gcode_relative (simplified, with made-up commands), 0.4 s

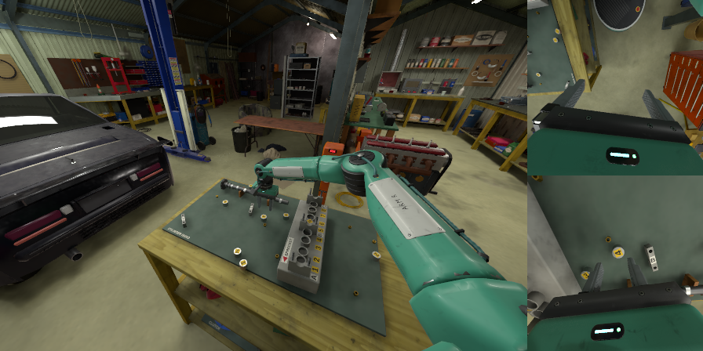R 750 -202 107, 0 0 -100, 60 80 0, 46. L 378 299 573, -1 0 -100, -57 82 0, 110. Base. Head -16 32. Camera 143 -23 672, 82 -23 -53, -27 -96 0

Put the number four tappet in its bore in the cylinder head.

T1 G91 G1 X5.2 Y4.5 Z-35.2
T2 G91 G1 X-0.4 Y-0.2 Z0.1
